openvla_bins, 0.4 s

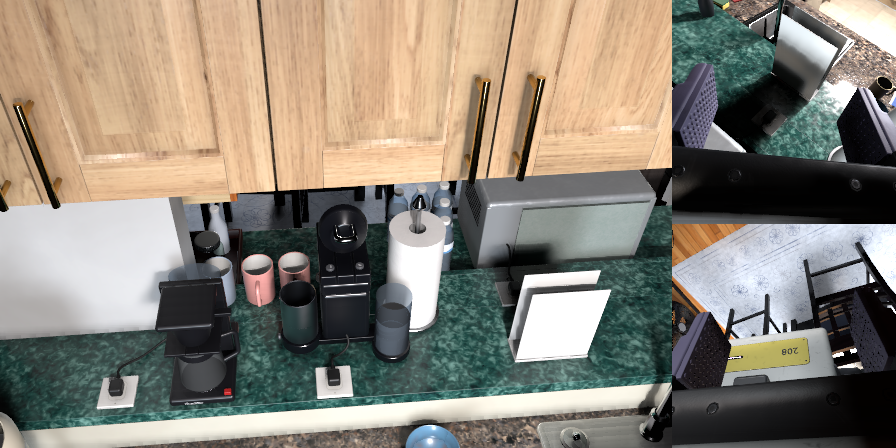R -240 -415 1842, 2 75 66, -98 -10 14, 94. L 352 -230 1606, 62 66 -43, -77 43 -47, 94. Base. Camera 1294, -2 -75 -66

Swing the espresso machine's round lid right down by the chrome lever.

128 128 128 128 128 128 255 128 128 128 128 128 128 255 123 149 80
